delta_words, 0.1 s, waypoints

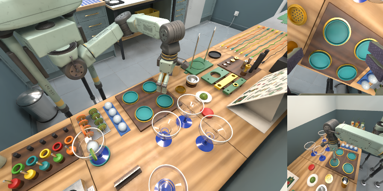R 90 454 484, 0 100 0, -43 0 -90, 120. Base. Camera 605, -3 74 67, 100 5 0

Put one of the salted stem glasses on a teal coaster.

R right 29 up 19 near 42 tipaway 0 B500500500
